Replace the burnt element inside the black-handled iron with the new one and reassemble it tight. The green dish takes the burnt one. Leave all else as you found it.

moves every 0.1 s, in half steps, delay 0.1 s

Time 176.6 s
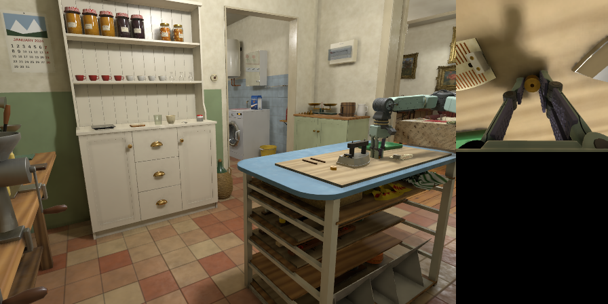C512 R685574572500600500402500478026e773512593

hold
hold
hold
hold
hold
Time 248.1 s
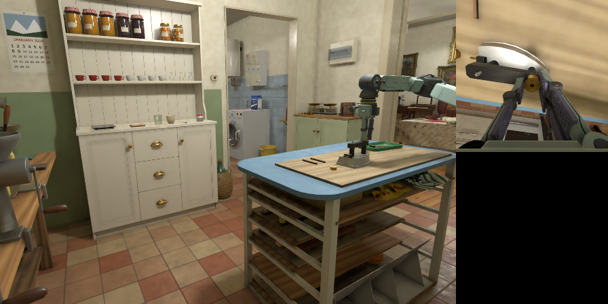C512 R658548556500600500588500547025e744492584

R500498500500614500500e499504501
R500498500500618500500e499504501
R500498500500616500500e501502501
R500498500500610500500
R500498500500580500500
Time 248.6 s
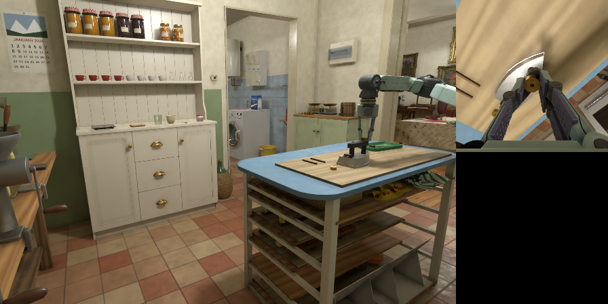C512 R658548556500600500584500445025e744492584

R500500500500548500500
R500500500500522500500
hold
hold
R500500500500490500512
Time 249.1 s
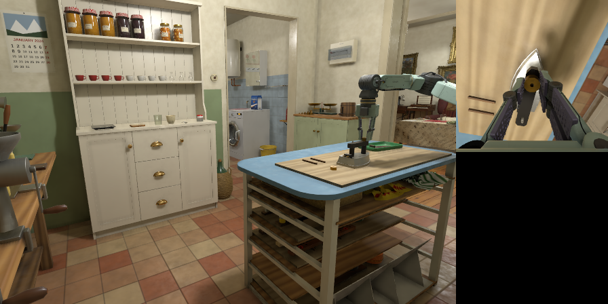C512 R658548556500600500569500428025e744490584

R500500500500474500500
R500500500500438500500e498524509
R500500500500404500500
R500500500500388500500
R500500500500386500500
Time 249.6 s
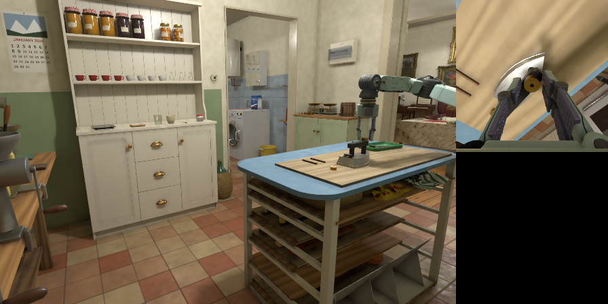C512 R658548556500600500599500487037e743495586

R500500500500386500500
R500500500500386500500
R500502500500384500500
R500500500500382500500e492532506
R500500500500382500500e499506501
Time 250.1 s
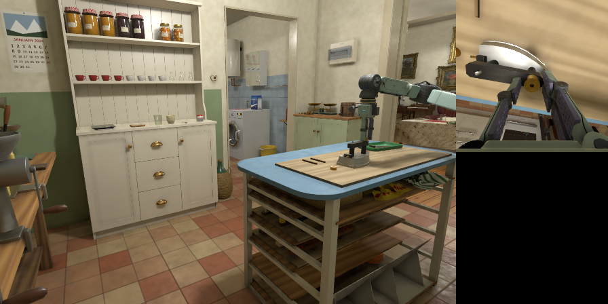C512 R658548557500600500557500582037e741503587

R500500500500386500500
R501500499500384500500
R500502500500384500500e500498500
R500500500500386500500e503484497
R501498499500386500500
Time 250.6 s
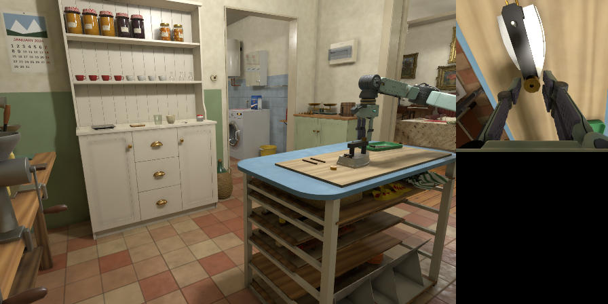C512 R658548556500600500453500588037e741502587

R500500500500384500500e500502500
R499502501500386500500e506492500
R500500500500384500500
R500498500500382500500e499508501
R500500500500384500500e501494499
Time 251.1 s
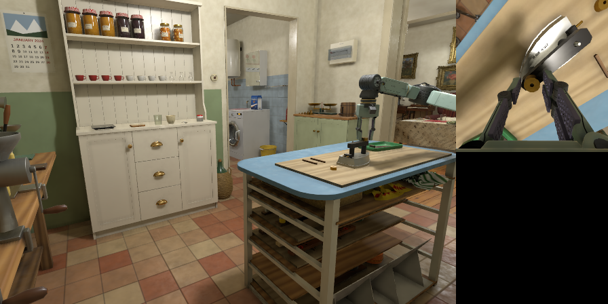C512 R658548556500600500400500499037e741503587

R500500500500384500500
R500500500500384500500e496510502
R500500500500382500500e501492499
R500500500500384500500
R501500499501390499500
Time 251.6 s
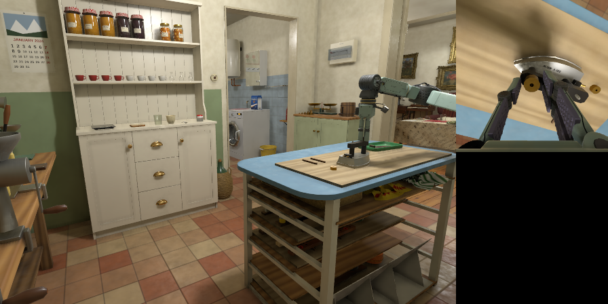C512 R658548556500600500456500410037e742503587

R500502500500420500500
R500500500500454500500
R500498500500478500500
hold
hold
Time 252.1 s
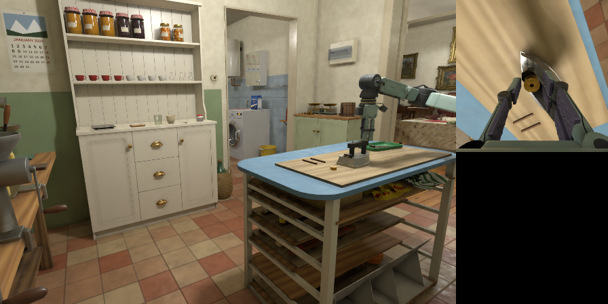C512 R658548556500600500497500400037e741506588

hold
R501500501500510500481
R501500501500526500500
R500500500500562500500
R500500500500596500500
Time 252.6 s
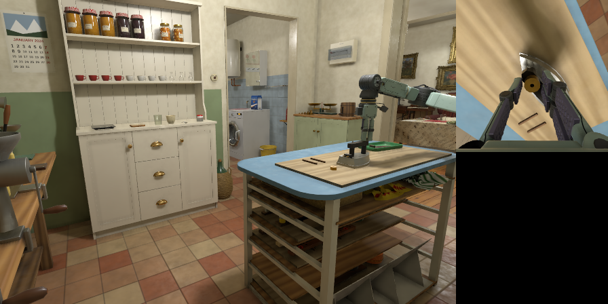C512 R658548556500600500482500402030e741505588

R500500500500614500500e510468495
R500500500500616500500
R500500500500614500500
R500500500500618500490
R500500500500616500500
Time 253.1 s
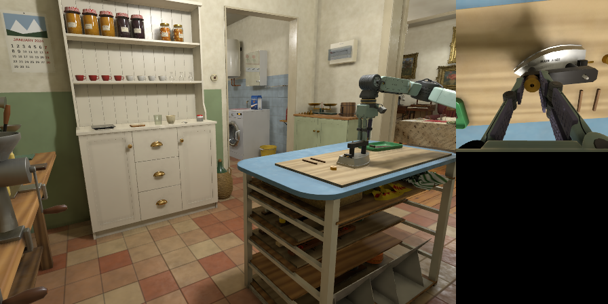C512 R658548556500600500402500479025e743496586

R499500501500616500500
R499500501500614500500e501488496
R499500501500616500500e501496499
R501500501500614500500e500498500
R501500501500616500500e497502500
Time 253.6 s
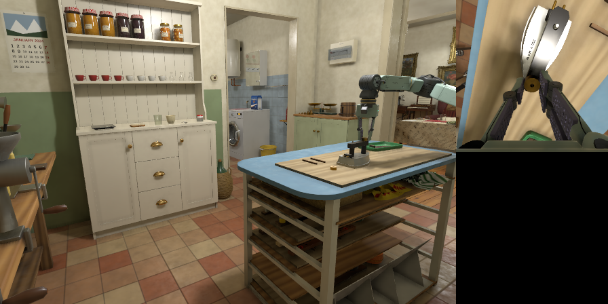C512 R658548556500600500436500577025e744493585

R501500501500616500500
R501500501500616500500e500502500
R501500501500616500500e499504501
R501500501500614500500e499504501
R501500501500614500500e497502500
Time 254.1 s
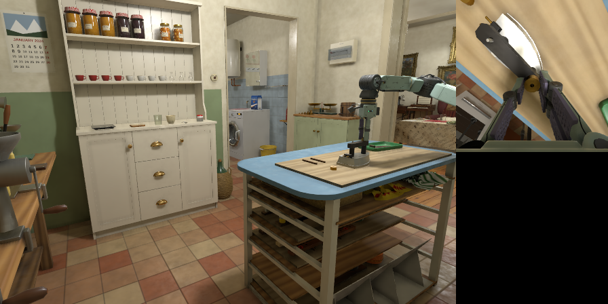C512 R658548556500600500540500592025e744493585

R501500501500614500500e499498499
R501500501500614500500e499504501
R501500501500616500500
R501498501500616500500e500500500
R501498501500614500500e501504501
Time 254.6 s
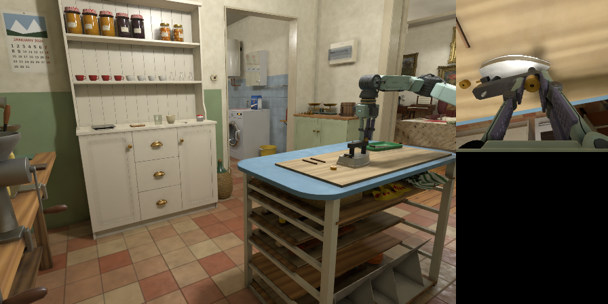C512 R658548557500600500600500506025e744492585

R500498500500614500500
R500498500500610500500
R500500500500580500500e504480493
R500500500500546500500e503504503
R500500500500522500500
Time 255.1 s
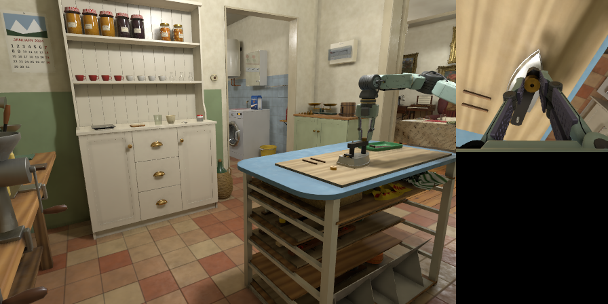C512 R658548557500600500574500433025e744488583

hold
hold
R500500500500490500512
R500500500500474500500
R500502500500440500500
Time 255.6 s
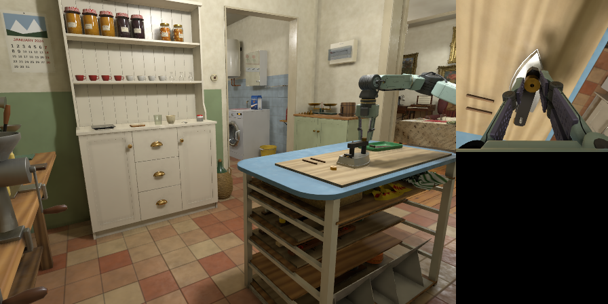C512 R658548557500600500576500435032e744490584

R500502500500406500500
R500500500500390500500e495536512
R500500500500390500500
R500500500500392500500
R500500500500388500500
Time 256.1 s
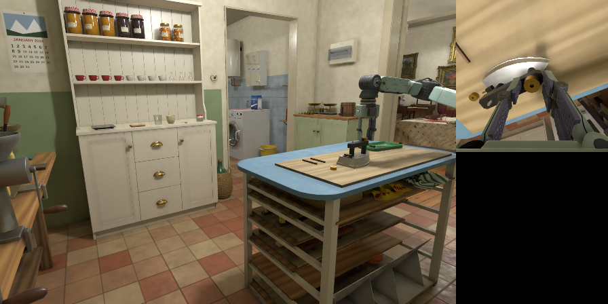C512 R658548557500600500596500527037e743498586

R500500500500390500500
R500500500500388500500
R500502500500390500500
R500500500500390500500e500498500
R501500499500390500500
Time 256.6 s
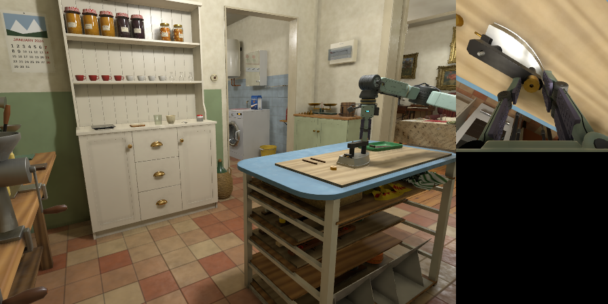C512 R658548557500600499525501597037e742503587

R501500499500388500500
R500502500500388500500e499498499
R499500501500388500500e503486497
R500498500500390500500
R500500500500388500500e500500500
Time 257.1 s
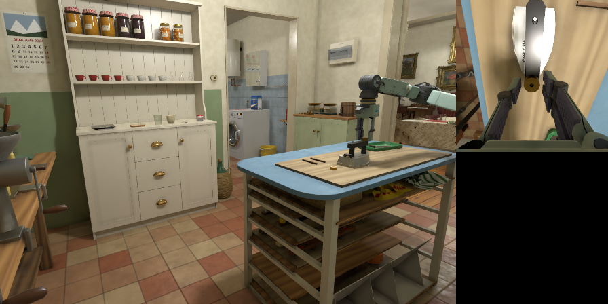C512 R658548557500600500436500577037e742502587

R500500500500390500500e501492499
R500498500500388500500
R500500500500390500500
R500502500500392500500e501492499
R500500500500392500500
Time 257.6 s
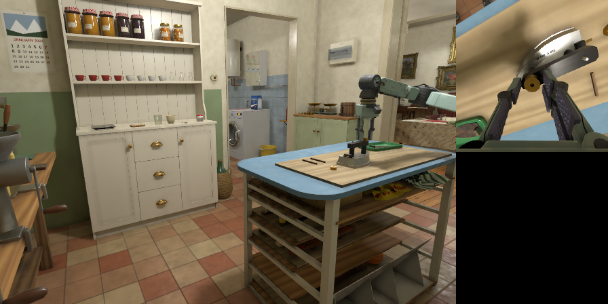C512 R658549557500600500404500472037e742503587

R500498500500390500500
R500502500500388500500e503496500
R500502500500396500500e507484498
R500498500500422500500
R500500500500452500500
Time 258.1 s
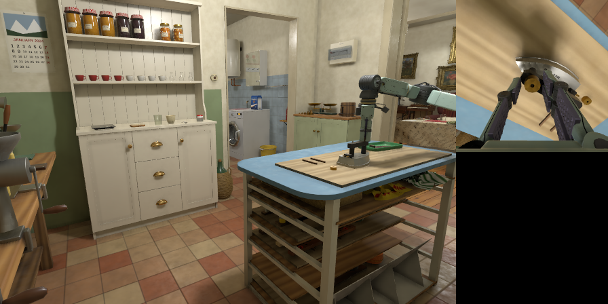C512 R658548557500600500466500406037e742503587

R500500500500480500500
hold
R500500500
hold
R500500500500502500476
R500500500500510500500
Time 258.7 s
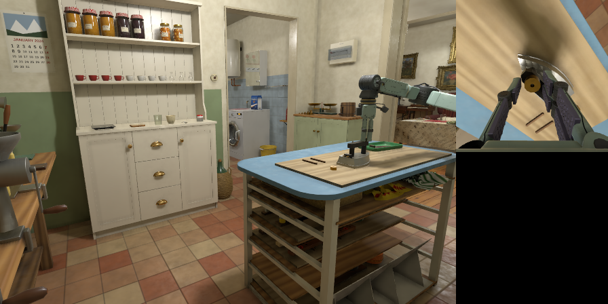C512 R658548557500600500475500403037e742503587

R500500500500524500500
R500500500500558500500
R500500500500592500500
R500500500500606500500
R500500500500610500500
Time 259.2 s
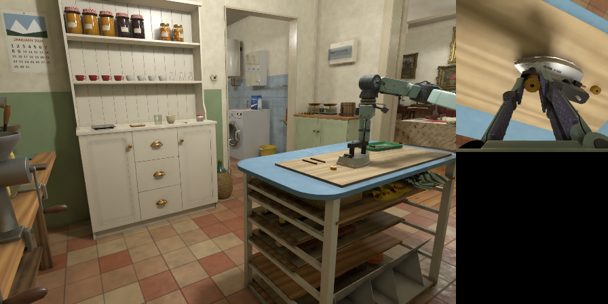C512 R658548557500600500423500437025e742499587

R500500500500612500500
R500500500500610500500
R500500500500608500500
R500500500500612500500e498490496
R500500500500610500500
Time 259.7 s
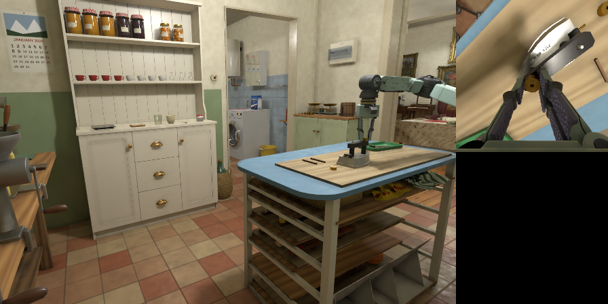C512 R658548556500600500406500535025e744493585

R500500500500612500500e498490496
R500500500500610500500e496508502
R500500500500610500500
R500498500500610500500e499496499
R500498500500608500500e497502500
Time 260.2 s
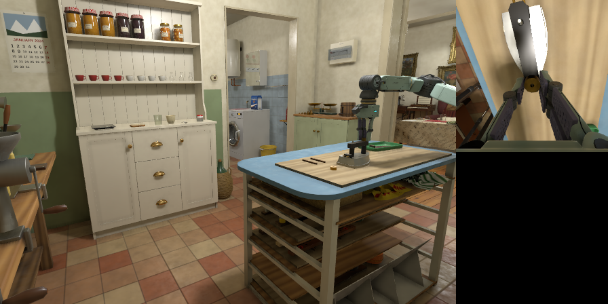C512 R658549556500600500485500599025e744492585

R500498500500608500500e499498499
R500498500500610500500e497504500
R500498500500614500500
R500498500500612500500e500498500
R501498501500610500500e499504501
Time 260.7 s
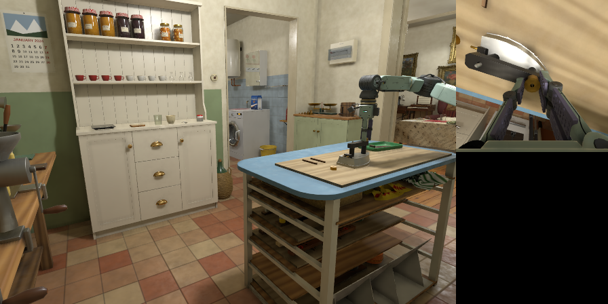C512 R658549556500600500578500563025e744492585

R501498501500606500500
R501498501500578500500e500500500
R500498500500548500500e497518506
R500498500500534500500
R500498500500528500500
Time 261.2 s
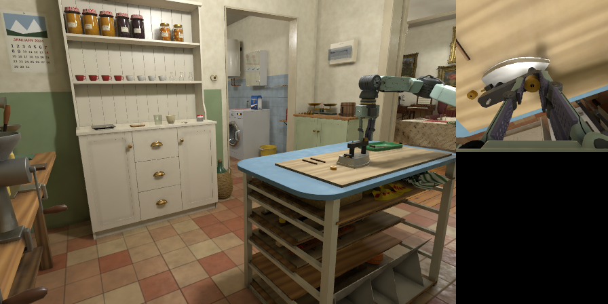C512 R658549556500600500600500504025e744494585

R500498500500518500500
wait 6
R500496500
hold
hold
R500496500500512500500
R500496500500524500500
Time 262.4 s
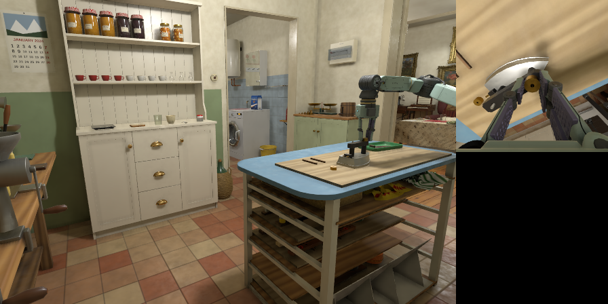C512 R658549557500600500600500495025e744493585

R500496500500528500500
R500498500500528500500
R501498499500518500500
hold
hold
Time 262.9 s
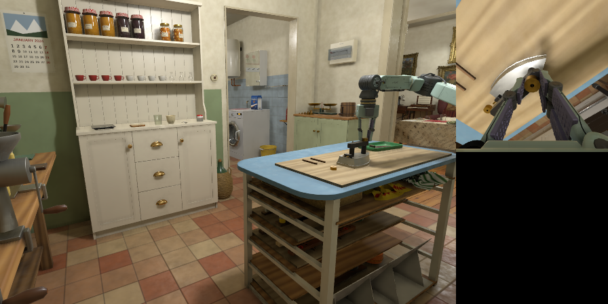C512 R658548557500600500597500476025e744491584

R500498500500502500521
hold
hold
hold
hold
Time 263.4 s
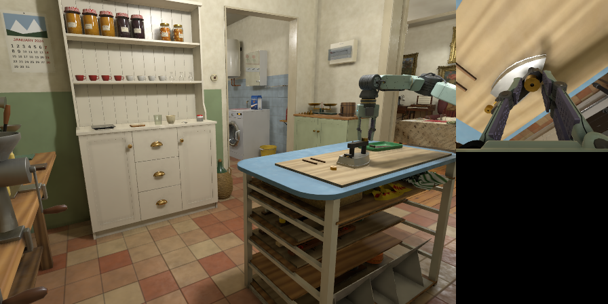C512 R658548557500600500597500476043e744491584

hold
R500496500
R500480500e500500500
R497464497500496500500
R485464489500480500500
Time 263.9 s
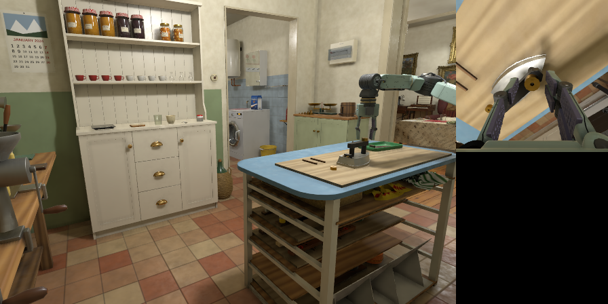C512 R658545556500600500597500476046e744490584

R469470480500460500500
R449484470500434500500
R431496460500414500500
R425502455500406500500
R425502455501402501500
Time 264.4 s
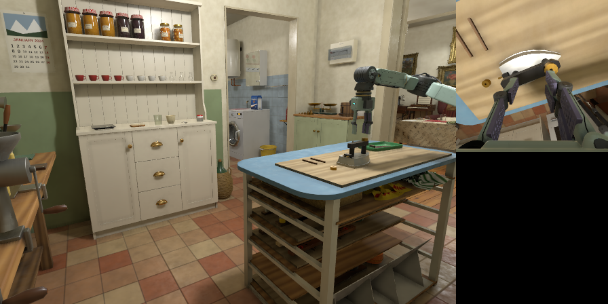C512 R645540549500600500595500531046e727493578

R425502455501402501500
R427504456501402501500
R430512459500404500500
R434520460500404500500
R441534464501404501500
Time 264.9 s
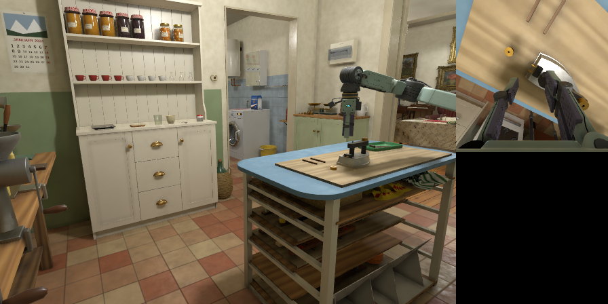C512 R625542537501600500531500595046e707499564

R447548469500404503500
R455562476500408503500
R462570479501414501500
R477564487500442500500
R490548493499474501500
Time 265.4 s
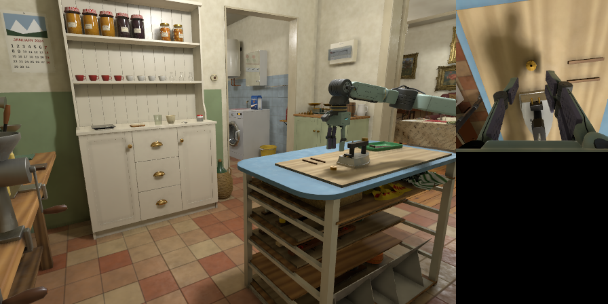C512 R613557529501600501450500586046e697509556

R497526500
R500508500
hold
hold
R499516501500500500496
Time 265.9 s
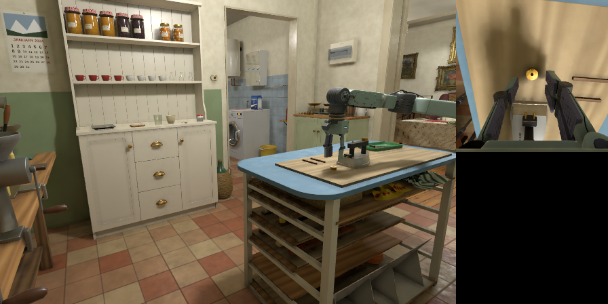C512 R612562528500600500444500583046e697511557

R499534501
R500548500
R501548501
R501540499
R500524500
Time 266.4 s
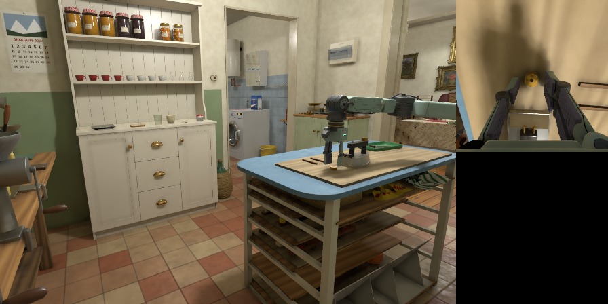C512 R612572529500600500444500583042e697516558

R500512500
hold
hold
hold
R500498500500500500476
hold
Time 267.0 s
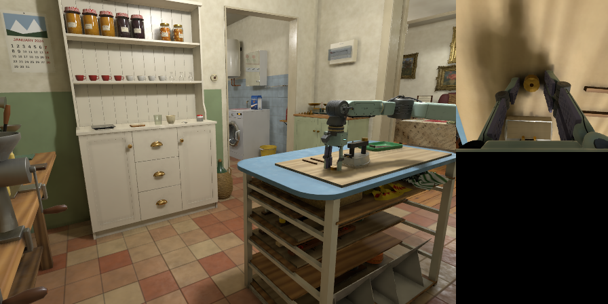C512 R612574529500600500444500583042e697517558

hold
hold
hold
hold
hold
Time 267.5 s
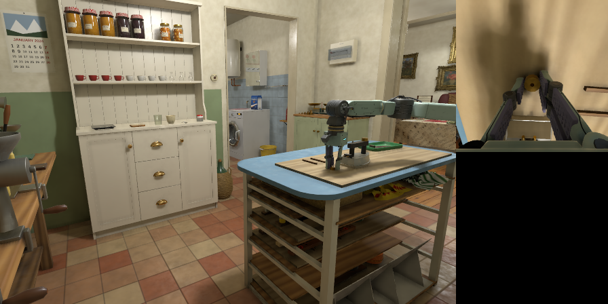C512 R612574529500600500444500583025e697517558

R500500500500500500491
R500490500
R500468500500498500500
R501446501500482500500
R506432503500456500500
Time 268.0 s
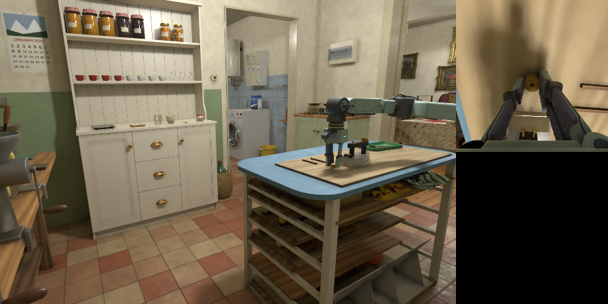C512 R612568529500600500440500580025e697514558

R512428505500430500500
R515432508501412499500
R513434509501402499500
R516436509500398500500
R521444513500396500500
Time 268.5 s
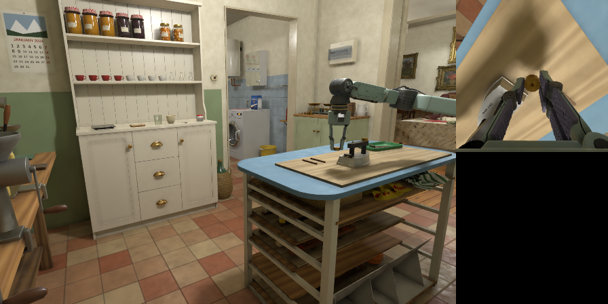C512 R616549531500600500401500510025e700505559

R528454517501396499500
R537468522501396499500e525482526
R545482527500398497500e540482536
R553492531500400497500
R556498534501400499500
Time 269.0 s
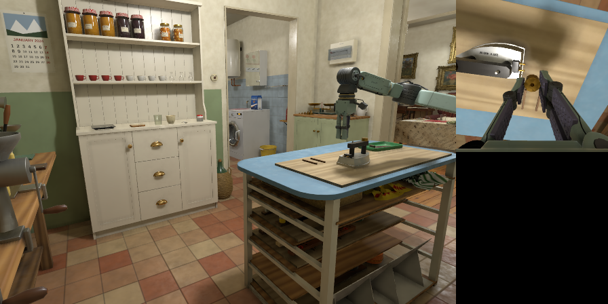C512 R627542537500600501435500424025e709501568

R556502534499400499500e555492544
R551502533500408497500e553488537
R540506525501430499500
R521518513499460499500
R509520505499484499500
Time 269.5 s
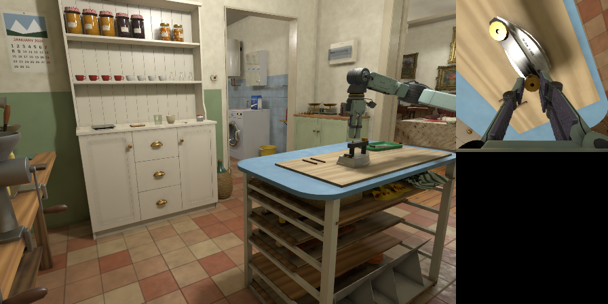C512 R638543544499600500500500400025e720500576

R501510501
hold
hold
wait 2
R501502501
R501504501
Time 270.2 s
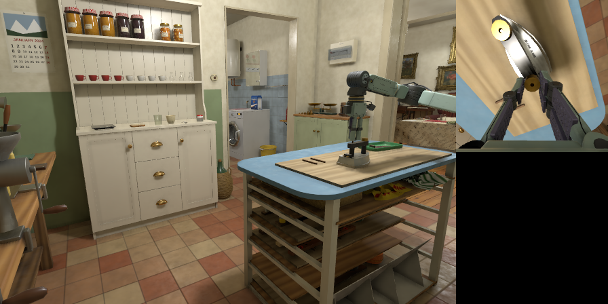C512 R639545545500600500503500400025e721502577

R500508500
R500512500
R500512500
R500508500500502500500
R500506500500514500500
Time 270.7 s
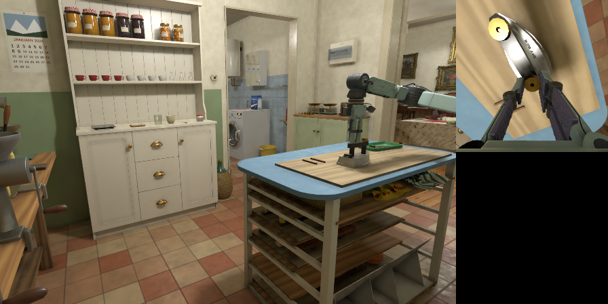C512 R639547545500600500503500400025e721503578

R500506500500534500500
R500506500500570500500
R500506500500600500500
R500506500500612500500
R500506500500618500500
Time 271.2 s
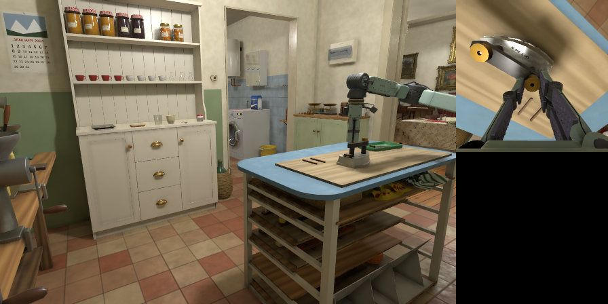C512 R639547545500600500447500416025e721502577

R500506500500618500500
R500506500500620500500
R500504500500616500500
R500504500500618500500
R500504500501618501500
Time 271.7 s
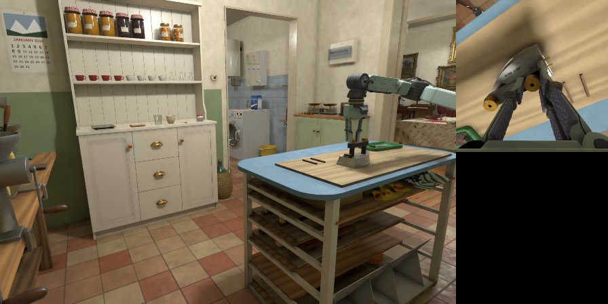C512 R639547545500600500402500520025e723495576

R500504500501620501500
R499504501499618501500e501494499
R499504501499616501500
R499504501501618501500e500500500
R499504501500618500500e497510503
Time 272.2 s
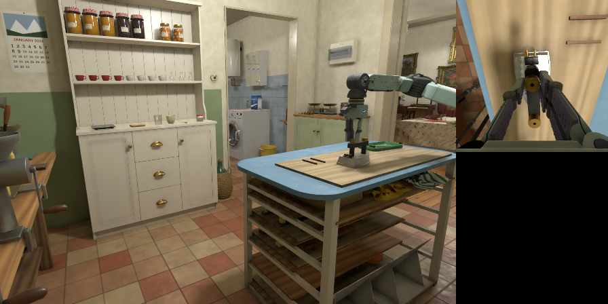C512 R639547544500600500473500596025e723492575

R499504501500618500500
R499504501501616501500e500498500
R499504501501618501500e500506503
R499504501500618500500
R499504501500616500500e500502500
